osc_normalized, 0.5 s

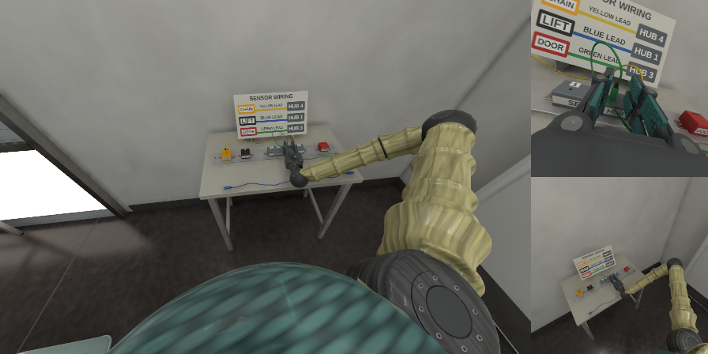R 753 -472 82, 95 -32 -1, -32 -95 0, 27. Base. Camera 122 -35 669, 61 -29 -74, -43 -90 0

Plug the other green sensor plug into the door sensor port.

[-0.148, -0.085, 0.319, -0.129, 0.480, -0.124, 0.03, 0.000, 0.000, 0.000]
